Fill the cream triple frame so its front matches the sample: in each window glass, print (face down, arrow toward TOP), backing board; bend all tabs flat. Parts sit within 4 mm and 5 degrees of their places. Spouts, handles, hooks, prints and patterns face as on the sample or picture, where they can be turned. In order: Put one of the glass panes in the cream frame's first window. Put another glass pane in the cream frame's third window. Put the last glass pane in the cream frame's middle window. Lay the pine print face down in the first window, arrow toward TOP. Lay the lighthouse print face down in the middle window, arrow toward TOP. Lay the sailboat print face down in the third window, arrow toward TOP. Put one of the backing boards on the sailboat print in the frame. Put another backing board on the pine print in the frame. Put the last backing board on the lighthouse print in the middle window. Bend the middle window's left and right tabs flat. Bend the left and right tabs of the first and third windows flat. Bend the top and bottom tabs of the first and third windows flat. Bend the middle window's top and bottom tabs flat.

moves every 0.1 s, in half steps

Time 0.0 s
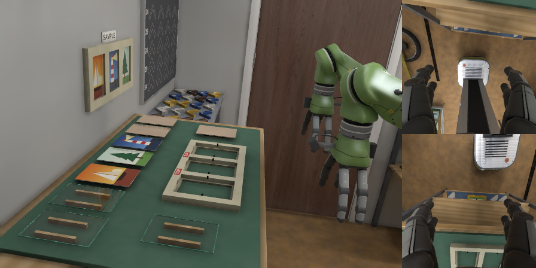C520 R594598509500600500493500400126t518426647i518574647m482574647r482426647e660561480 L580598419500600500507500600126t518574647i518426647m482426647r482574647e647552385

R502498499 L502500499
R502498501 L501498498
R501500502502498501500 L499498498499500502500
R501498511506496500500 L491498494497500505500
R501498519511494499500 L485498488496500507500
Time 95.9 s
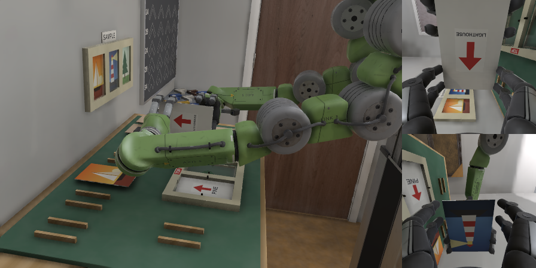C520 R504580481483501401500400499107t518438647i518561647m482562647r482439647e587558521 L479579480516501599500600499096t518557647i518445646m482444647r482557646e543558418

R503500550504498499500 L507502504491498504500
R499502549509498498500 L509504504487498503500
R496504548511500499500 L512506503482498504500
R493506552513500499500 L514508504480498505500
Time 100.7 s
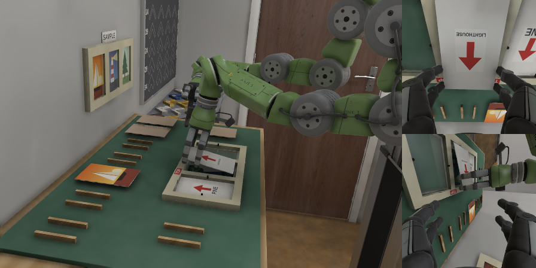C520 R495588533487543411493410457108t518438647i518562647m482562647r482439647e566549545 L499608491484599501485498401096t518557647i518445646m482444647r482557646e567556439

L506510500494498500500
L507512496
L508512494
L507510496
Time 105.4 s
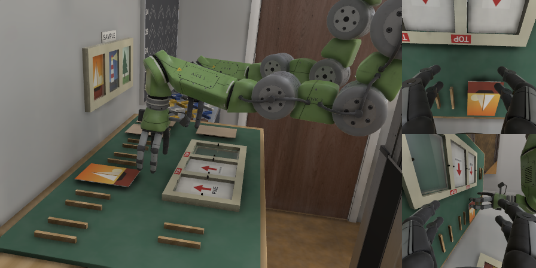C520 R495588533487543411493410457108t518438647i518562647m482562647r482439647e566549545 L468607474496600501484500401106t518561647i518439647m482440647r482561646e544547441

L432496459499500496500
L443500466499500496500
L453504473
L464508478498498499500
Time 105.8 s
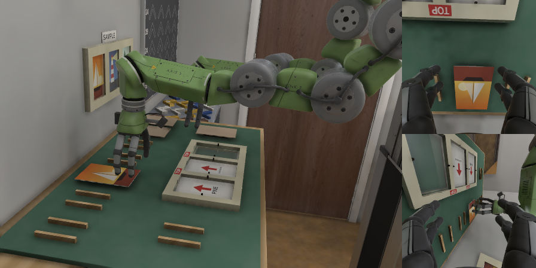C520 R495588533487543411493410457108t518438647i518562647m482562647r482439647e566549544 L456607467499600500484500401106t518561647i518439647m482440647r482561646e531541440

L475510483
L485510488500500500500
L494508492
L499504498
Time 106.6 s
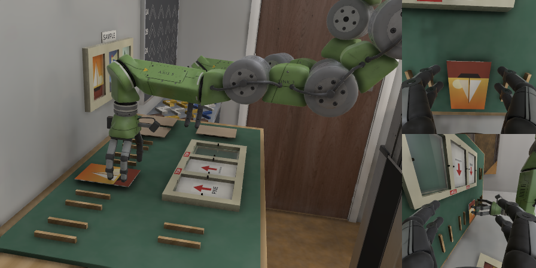C520 R495588533487543411493410457108t518438647i518562647m482562647r482439647e566549545 L453610465500600500485500401106t518561647i518439647m482440647r482561646e527540440

L502510499
L502514499
L502518499
L502522499
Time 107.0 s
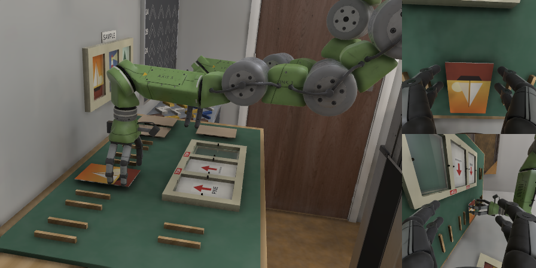C520 R495588533487543411493410457108t518438647i518562647m482562647r482439647e566549545 L453614466500600500485500401106t518561647i518439647m482440647r482561646e526541440

L502522499
L502516499
L503512497
hold
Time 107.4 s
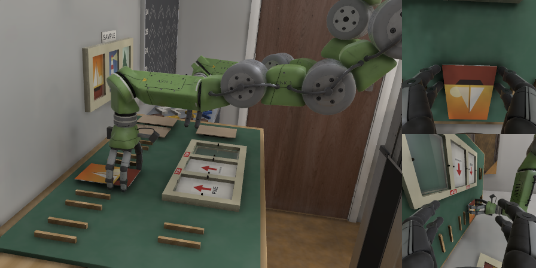C520 R495588533487543411493410457108t518438647i518562647m482562647r482439647e566549545 L453617466500600500485500401106t518561647i518439647m482440647r482561646e526542441

hold
hold
Lt500497499i500503500m500501499r500496500
Lt500495499i500505500m500504499r500494500
Lt500495500i500505500r500494500
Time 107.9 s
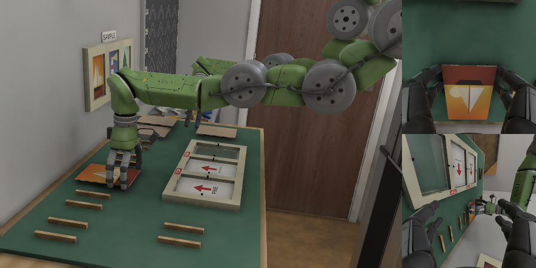C520 R495588533487543411493410457108t518438647i518562647m482562647r482439647e566549545 L453617466500600500485500401099t518557646i518442646m482442646r482557646e526542441

Li500505500m500505500r500494500
Lt500498500i500501500m500501500r500499500
Lt500499501i500505501m500506501r500494501
Lt500497501i500509501m500509501r500491501
L504492499
L502484499i500507501
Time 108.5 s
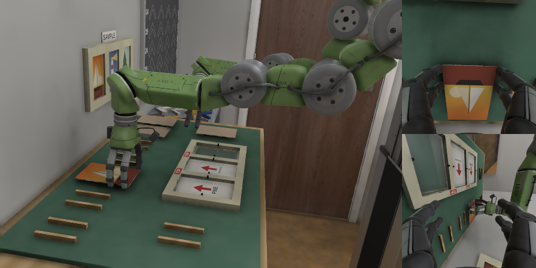C520 R495588533487543411493410457108t518438647i518562647m482562647r482439647e566549545 L453617466500600500485500401096t518557647i518444647m482444646r482556646e526542441

L503472497
L503464497
L504470499
L502478499
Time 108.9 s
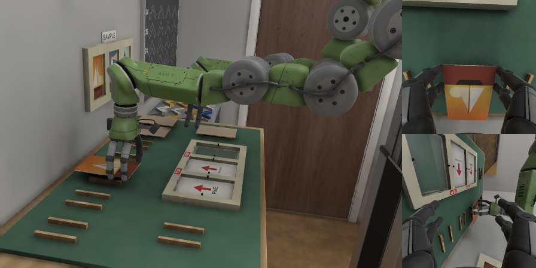C520 R495588533487543411493410457108t518438647i518562647m482562647r482439647e566549545 L453610466499600500485500401096t518557647i518444647m482444646r482556646e526540440

hold
hold
hold
L505492497
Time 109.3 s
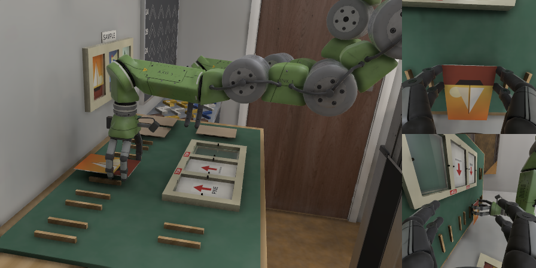C520 R495588533487543411493410457108t518438647i518562647m482562647r482439647e566549545 L453610466500600500485500401096t518557647i518444647m482444646r482556646e526539440

L505486497
L504478499502500499500
L508476500504500499500
L513478499509500498500
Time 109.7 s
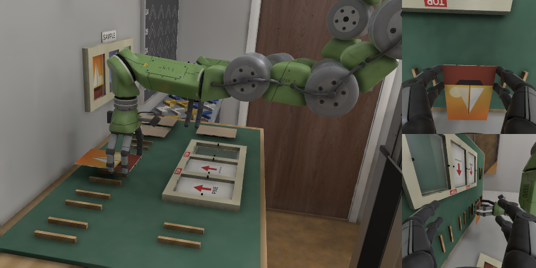C520 R495588533487543411493410457108t518438647i518562647m482562647r482439647e566549545 L454606466500600502484502401096t518557647i518444647m482444646r482556646e527538440

L516484500513500497500
L520484501515500498500
L524486502519500497500e515514481
L528486505524500496500
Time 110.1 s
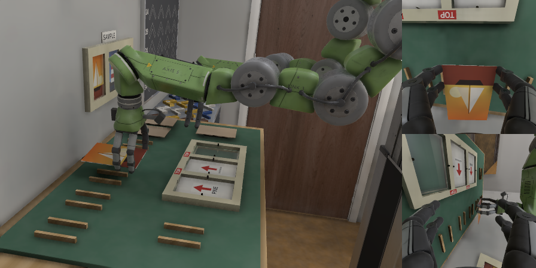C520 R495588533487543411493410457108t518438647i518562647m482562647r482439647e566549545 L457603467502599512485512402096t518557647i518444647m482444646r482556646e530540437

L533484507528500495500
L537482508533500494500
L541480509535500495500
L543478509537500493500
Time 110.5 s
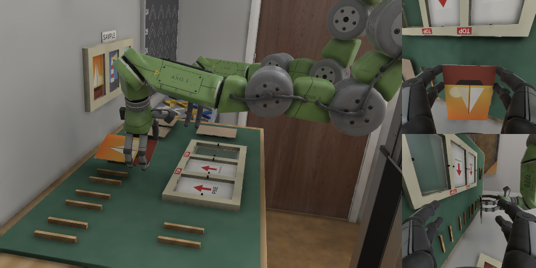C520 R495588533487543411493410457108t518438647i518562647m482562647r482439647e566549545 L466599470505593537486537408096t518557647i518444647m482444646r482556646e537543431

R501498496 L547478510539500494500
R498496491498500501500 L547478510541500494500
R498494485496500501500 L547480510541502492500
R495494478494500500500 L547480510539502492500
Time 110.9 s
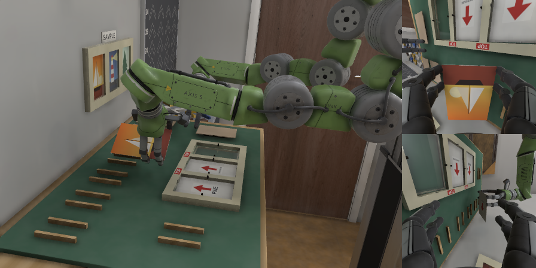C520 R494588531487541410494409459108t518438647i518562647m482562647r482439647e566549544 L475594473510578562488563423096t518557647i518444647m482444646r482556646e545547425

R493494473491500502500 L545480510539500492500
R490492466487500503500 L544480512541500494500
R488490460485500502500 L546480512541500494500
R486488453483502502500 L546480512539502494500
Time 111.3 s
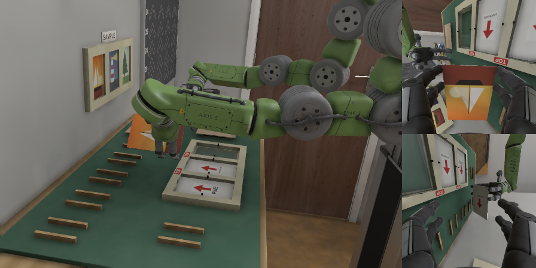C520 R491586524486532406495405468108t518438647i518562647m482562647r482439647e565551542 L485589477512557581491582444096t518557647i518444647m482444646r482556646e553551421

R485488448482502504500 L546482512539502492500
R484488444481500503500 L546482512539500492500
R484488444481500503500 L546482514539500494500
R483488446481500503500 L542482513536502495500
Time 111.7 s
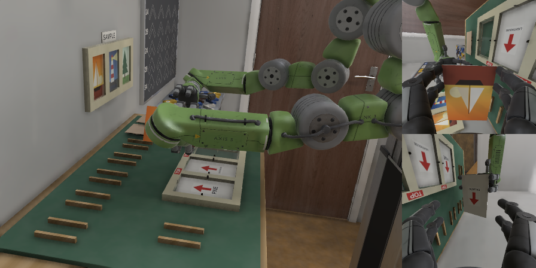C520 R487583512486519403497402482108t518438647i518562647m482562647r482439647e563553539 L494584480515531594496595469096t518557647i518444647m482444646r482556646e561554419

R483488448481500503500 L540484513535502495500
R484488450483502502500 L535486509531500494500
R486488457483502502500e494520484 L531488508526500494500e511506499
R491490464487500503500 L527488507521500497500
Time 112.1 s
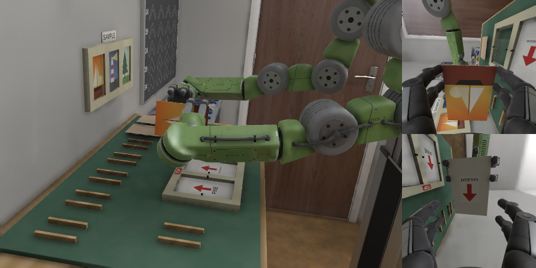C520 R483581502485506401499400494108t518438647i518562647m482562647r482439647e562556535 L501581482516510598499599489096t518557647i518444647m482444646r482556646e566557418

R491492471489500503500 L523492508519500499500
R494494476491500502500e493500496 L517492507515500498500e508516502
R496496482494502500500 L514494504511502499500
hold
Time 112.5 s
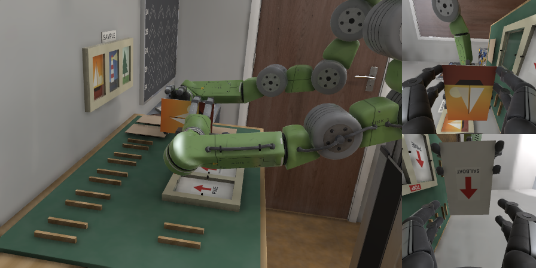C520 R482580498485500401500400500108t518438647i518562647m482562647r482439647e561557533 L504579484516501599500600499096t518557647i518444647m482444646r482556646e569559419

R501498496 L506498500502500499500
R502498499
L502498501502500501500
L502498501
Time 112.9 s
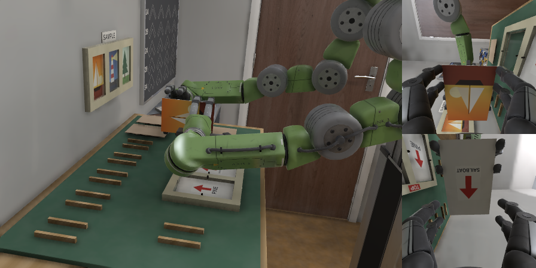C520 R482579497485500401500400500108t518438647i518562647m482562647r482439647e561557533 L504579484516500599501600500096t518557647i518444647m482444646r482556646e569559419

hold
L502500499
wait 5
R502498501
hold
hold
hold
R503498495
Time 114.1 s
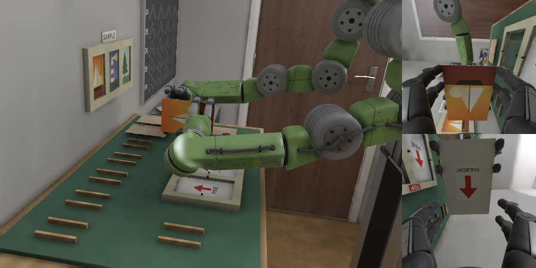C520 R482579498485500401500400500108t518438647i518562647m482562647r482439647e561557533 L504579484516500599501600500096t518557647i518444647m482444646r482556646e569559419

R505498489
R505498483502502499500
R502498478
R500498475
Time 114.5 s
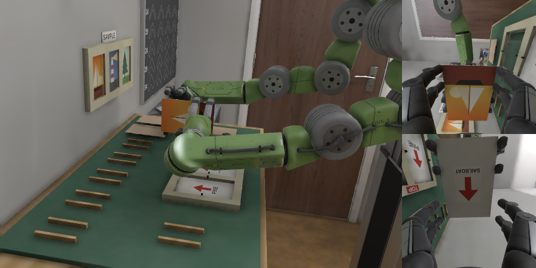C520 R482579495484501401499400499108t518438647i518562647m482562647r482439647e562558531 L504579484516500599501600500096t518557647i518444647m482444646r482556646e569559419

R498500475
R499500481
R501500488
hold
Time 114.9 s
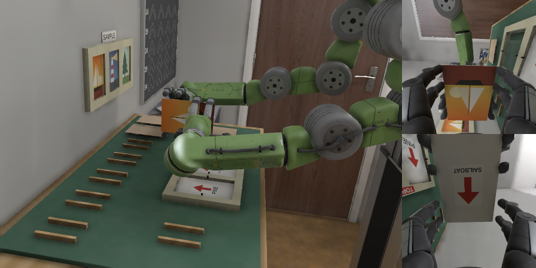C520 R481580490484501401499400499108t518438647i518562647m482562647r482439647e563559530 L504579484516500599501600500096t518557647i518444647m482444646r482556646e569559419

R503498497
hold
Rt500505500i500495500m500495500r500504500
hold
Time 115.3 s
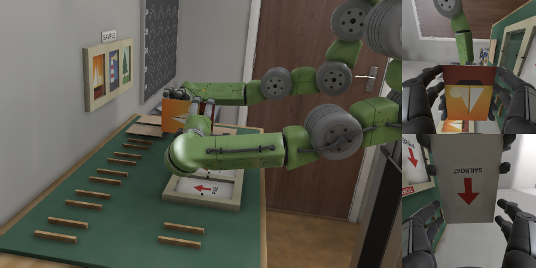C520 R481580490484501401499400499106t518439647i518561647m482561647r482439647e563559529 L504579484516500599501600500096t518557647i518444647m482444646r482556646e569559419

Ri500495500m500495500r500504500
Rt500502500i500495500m500495500r500504500
Ri500495500m500495500r500504500
Rt500498500i500499500m500499500r500501500
Rt500502500i500494501m500494501r500506501
Rt500504500i500493501m500493501r500508501
hold
Ri500493501m500493501
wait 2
Lt500499500i500503500m500504501r500495501
Lt500499500i500500501m500500501r500499500
Lt500501500i500499500m500499500r500501500
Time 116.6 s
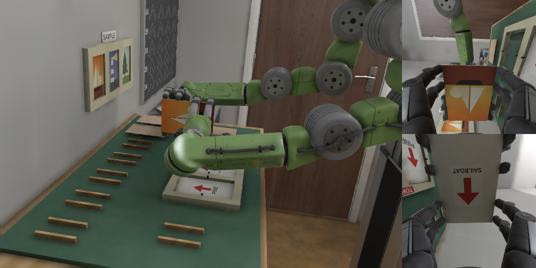C520 R481579490484501401499400499096t518443647i518555647m482555647r482443647e563559529 L504579484516500599501600500097t518557647i518444647m482444647r482557646e569559419

Lt500502500i500498500m500498500r500502500
Lt500503500i500498500m500498500r500502500
Lt500503500i500497500m500497500r500503500
Lt500503500i500497500m500496500r500503500
Lm500496500r500503500
Li500498500
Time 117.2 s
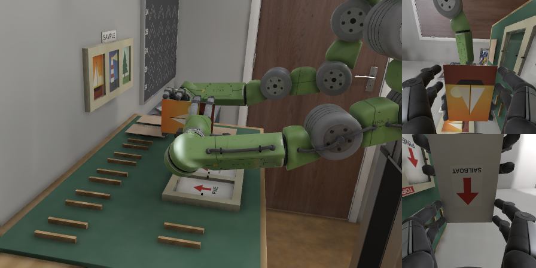C520 R481580490484501401499400499096t518443647i518555647m482555647r482443647e563559529 L504579484516500599501600500106t518562647i518440647m482438647r482562646e569559419

Lm500499500
L501498496
R502498501 L501498488
R504500501502502499500t500505500i500494500m500494500r500507500 L498500475498500501500
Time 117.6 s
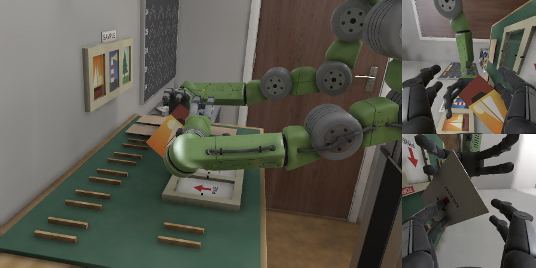C520 R481580490484502401499400499087t518446647i518549648m482549648r482450647e563559529 L504579482516500599501600500107t518562647i518439647m482438647r482562646e569559418

R505502503506502500500i500495499m500495499 L496500462496500501500
R507502506511502499500t500502500i500499499m500499499r500501499 L494500459494500500500
R507502504t500503499i500496499m500496499r500503499 L496500474
Rt500505500i500495500m500495500r500504500 L500500492498500501500
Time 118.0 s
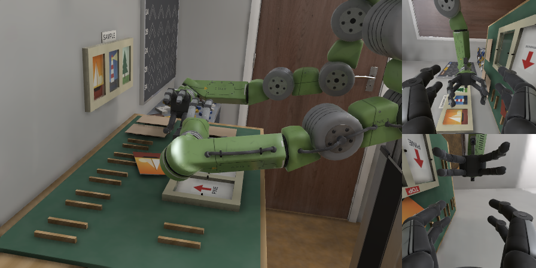C520 R482580491482507402498400493078t518451646i518545646m482545647r482454647e565559529 L503580475516503599500600497107t518562647i518439647m482438647r482562646e568559417

R502500501t500505500r500505500
Rt500505500i500495500m500495500r500505500
Rt500504500i500495500m500495500r500505500
Rt500504500i500495500m500495500r500505500
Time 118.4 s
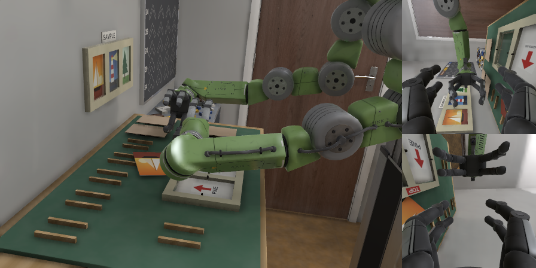C520 R482580491482507402498400494066t518456647i518538647m482538647r482460647e565559529 L503580476516504599500600496107t518562647i518439647m482438647r482562646e568559417

Rt500505500i500495500m500495500r500505500
Rt500505500i500495500m500495500r500505500
Rt500505500i500495500m500495500r500505500
Rt500505500i500495500m500495500r500505500
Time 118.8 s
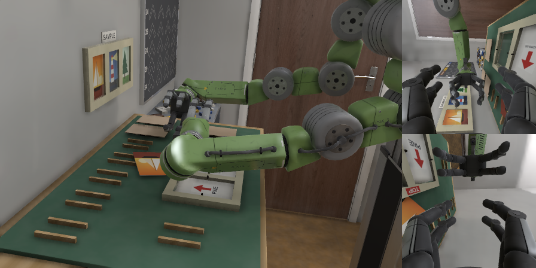C520 R482580491482507402498400494054t518462647i518533647m482533647r482466647e565559529 L503580476516504599500600496107t518562647i518439647m482438647r482562646e568559417

Rt500505500i500495500m500495500r500505500
Rt500505500i500495500m500495500r500505500
Rt500505500i500495500m500495500r500505500
Rt500505500i500495500m500495500r500505500
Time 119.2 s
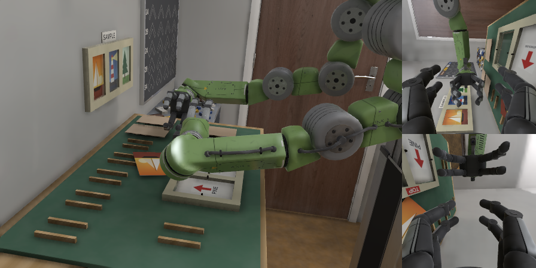C520 R482580491482507402498400494042t518469647i518527647m482527647r482472647e565559529 L503580476516504599500600496107t518562647i518439647m482438647r482562646e568559417

Rt500505500i500495500m500495500r500505500
Rt500505500i500495500m500495500r500505500
Rt500505500i500495500m500495500r500505500
Rt500505500i500495500m500495500r500505500
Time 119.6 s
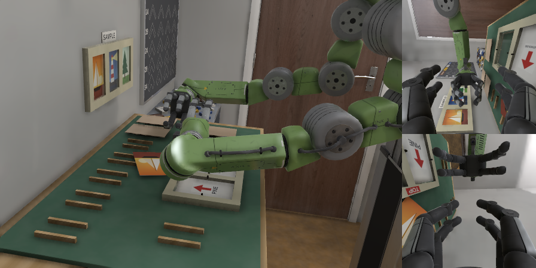C520 R482580491482507402498400494030t518475647i518521647m482521647r482477647e565559529 L503580476516504599500600496107t518562647i518439647m482438647r482562646e568559417

Rt500505500i500495500m500495500r500505500
Rt500505500i500495500m500495500r500505500
Rt500505500i500495500m500495500r500505500
Rt500505500i500495500m500495500r500505500
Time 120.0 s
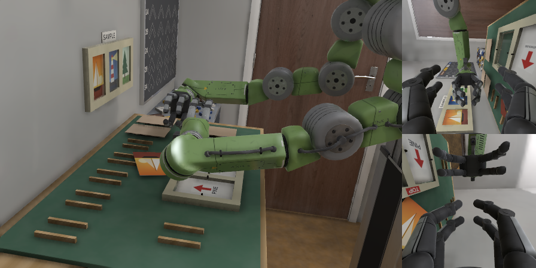C520 R482580491482507402498400494018t518481647i518516647m482516647r482483647e565559529 L503580476516504599500600496107t518562647i518439647m482438647r482562646e568559417

Rt500505500i500495500m500494500r500505500
Rt500505500i500495500m500494500r500506500
Rt500505500i500494500m500494500r500506500
Rt500505500i500494500m500494500r500506500
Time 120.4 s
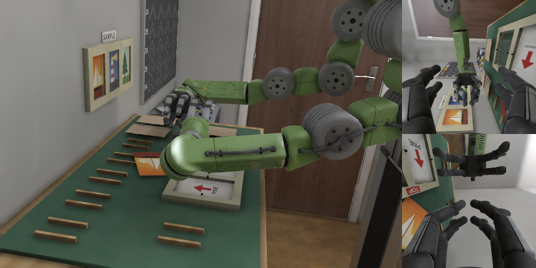C520 R482580491482507402498400494006t518488647i518509647m482509647r482490647e565559529 L503580476516504599500600496107t518562647i518439647m482438647r482562646e568559417

Rt500505500i500494500m500494500r500506500
Rt500505500r500505500
Rt500505500 Lt500502499i500497499m500498499r500502500
Rt500502499i500496498m500496498r500504498 Lt500513497i500487497m500487497r500512498
